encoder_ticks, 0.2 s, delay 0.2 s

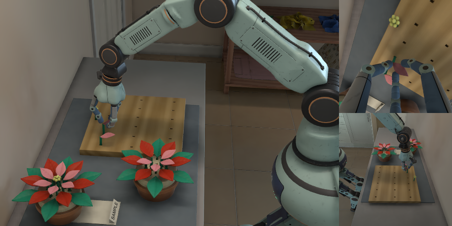R joints 14 40 82 7 41 160, 587 -140 93, 16 1 -99, -99 -2 -16, 23, tips 0 -16 148, 19 12 147, -18 11 147. Torso joints 254. Base. Camera 318 1021 976, 5 -81 -59, -100 -7 2
2207,2504,2979,2129,2511,3867,23,0,-16,148,19,12,147,-18,11,147,254,0,0,2048

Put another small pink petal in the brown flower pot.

2207,2501,2979,2129,2514,3867,19,0,-16,148,16,11,146,-15,10,146,254,0,0,2048
